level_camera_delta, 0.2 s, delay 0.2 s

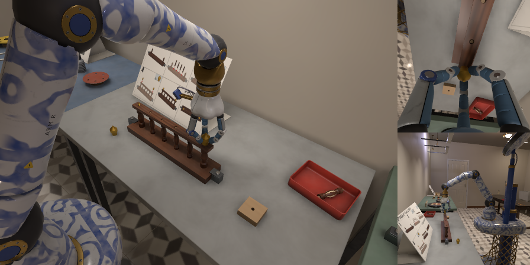R 35 471 548, 0 100 -1, 84 0 55, 21, tips 0 -17 146, 16 10 145, -16 10 146. Base. Camera 616, 2 64 77, 100 -3 0

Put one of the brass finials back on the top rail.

R499500500500611499485t500514493i483490490m517490491 B500500500
